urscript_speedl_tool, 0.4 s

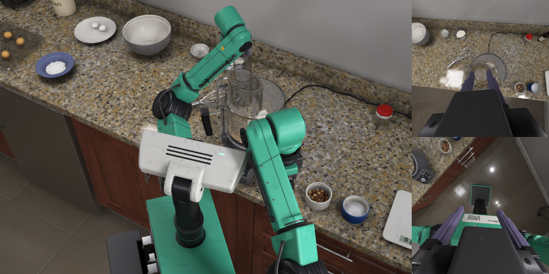R 126 1039 730, 0 100 0, 24 0 -97, 80. L 67 1105 1310, 18 87 47, 94 -1 -35, 28. Camera 1611, -3 75 66, 100 4 0

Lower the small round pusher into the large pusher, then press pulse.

speedl(in_tool([0.000, 0.000, 0.000, 0.00, 0.00, 0.00]), a=5) # right
rq_move(0) # right
speedl(in_tool([0.017, 0.001, 0.027, -0.01, -0.22, -0.01]), a=5) # left
rq_move(147) # left
